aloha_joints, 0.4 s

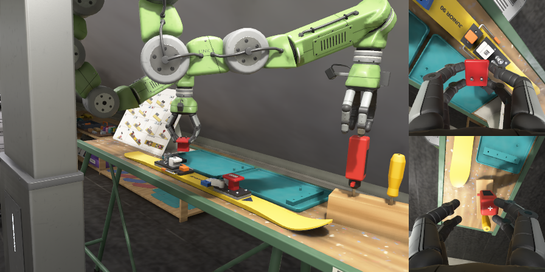R joints 34 5 81 27 116 153 66, 475 -465 1110, -2 2 -100, 96 27 -1, 61, tips 18 -38 146, 18 39 146, -18 39 146, -18 -39 146. L joints -12 -17 41 95 107 163 70, 413 125 979, 1 -1 -100, -66 75 -1, 37, tips 19 26 146, 18 -27 146, -18 -27 146, -18 26 146. Torso joints 832. Base. Camera -359 -856 1249, 65 73 -20, 75 -66 4
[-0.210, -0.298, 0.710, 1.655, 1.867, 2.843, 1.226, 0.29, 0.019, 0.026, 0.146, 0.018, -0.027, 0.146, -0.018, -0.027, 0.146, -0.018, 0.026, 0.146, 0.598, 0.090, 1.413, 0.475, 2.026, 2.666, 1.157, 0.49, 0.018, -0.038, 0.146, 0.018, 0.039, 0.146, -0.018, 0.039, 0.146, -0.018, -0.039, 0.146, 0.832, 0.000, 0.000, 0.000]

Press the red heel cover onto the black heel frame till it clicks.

[-0.140, -0.418, 0.739, 1.749, 1.824, 2.884, 1.767, 0.18, 0.018, -0.009, 0.129, 0.018, 0.022, 0.118, -0.018, 0.022, 0.118, -0.018, -0.022, 0.118, 0.597, 0.091, 1.412, 0.475, 2.026, 2.666, 1.158, 0.49, 0.018, -0.039, 0.146, 0.018, 0.039, 0.146, -0.018, 0.039, 0.146, -0.018, -0.039, 0.146, 0.832, 0.000, 0.000, 0.000]
